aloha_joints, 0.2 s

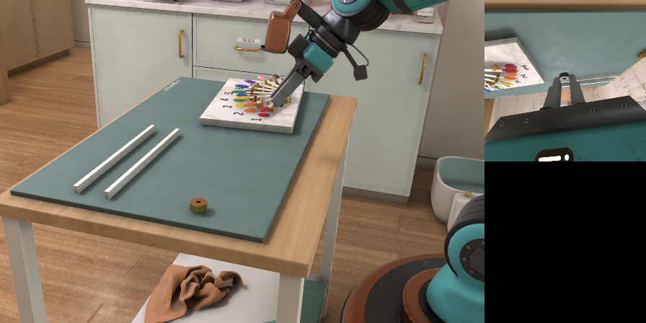R joints 15 -26 140 30 38 -51, 475 -40 836, 57 17 -80, -28 96 1, 17. Camera 254 881 1138, 27 -87 -42, -95 -31 4
[0.266, -0.462, 2.441, 0.528, 0.671, -0.882, 0.15]

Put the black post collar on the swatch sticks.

[0.356, -0.433, 2.426, 0.452, 0.599, -0.733, 0.11]
